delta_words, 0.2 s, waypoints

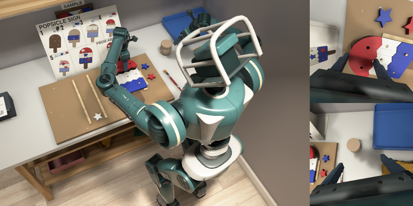R 196 997 1127, -33 87 37, 75 0 66, 110. L -131 1091 1013, -1 100 0, 44 1 -90, 72. Base. Camera 1158, 3 82 57, 100 -4 0

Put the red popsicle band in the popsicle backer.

R up 1 tipaway 0 L left 1 down 13 near 1 ccw 2 close 9 B499500500
